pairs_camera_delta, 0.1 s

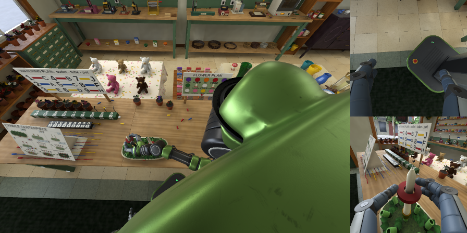R -303 152 768, -74 -35 58, 58 -76 29, 39, tips 0 -29 145, 12 22 145, -12 31 147. L -254 711 856, 5 9 100, 98 16 -6, 126, tips 0 75 145, 12 -74 147, -12 -74 147. Base. Head -42 57. Camera 1810, 1 -53 -85

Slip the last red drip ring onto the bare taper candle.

R: position x=+0 y=+21 z=+35 rotation rx=+0.0 ry=+0.0 rz=-0.1 grip=-15 thumb thumb_x=+0 thumb_y=+6 thumb_z=-2 index index_x=+0 index_y=+1 index_z=+0 middle middle_x=+0 middle_y=-12 middle_z=-3 | L: position x=+0 y=+0 z=+0 | base forward=+0 left=+0 turn_left=+0.0
